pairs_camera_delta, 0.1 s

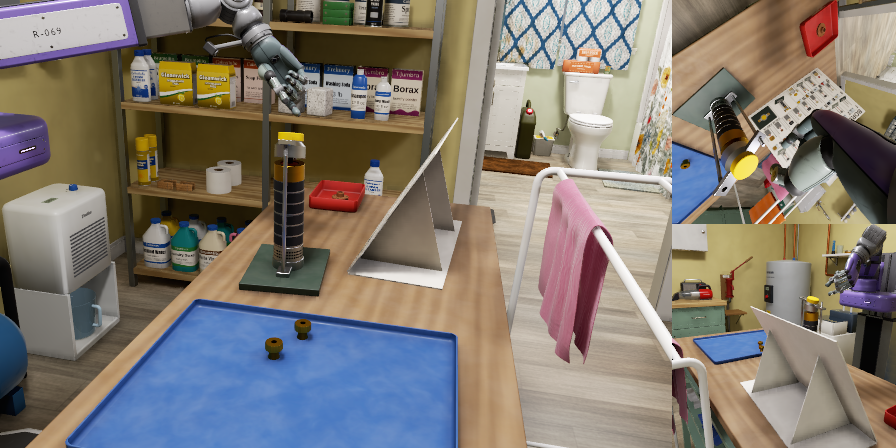R -91 -234 1147, 37 74 -56, 43 39 81, 9, tips 15 32 122, 15 76 123, 7 37 86, -9 31 78, -18 32 70. Base. Camera 503, 5 -94 -34

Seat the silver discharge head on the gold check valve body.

position x=+1 y=+1 z=-12 rotation rx=+6.7 ry=+7.2 rz=+0.2 grip=-1 thumb thumb_x=+0 thumb_y=+2 thumb_z=+0 index index_x=+0 index_y=+0 index_z=+0 ring ring_x=+0 ring_y=+0 ring_z=+0 little little_x=+0 little_y=+0 little_z=+0 | base forward=+0 left=+0 turn_left=+0.0
